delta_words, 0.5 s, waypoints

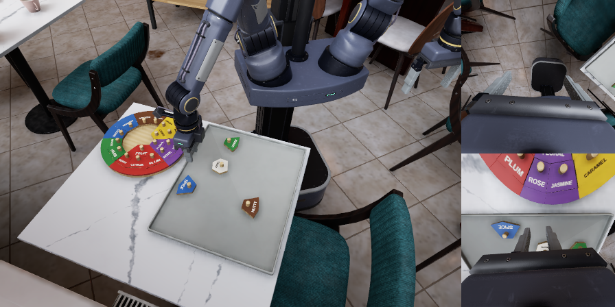R -122 718 596, 0 100 0, 26 0 96, 32. L 527 507 659, 0 100 0, -98 0 -22, 110. Base. Camera 1532, 0 77 64, 100 0 0

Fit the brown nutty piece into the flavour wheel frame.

R right 150 near 132 tipaway 0 L right 0 B500500500
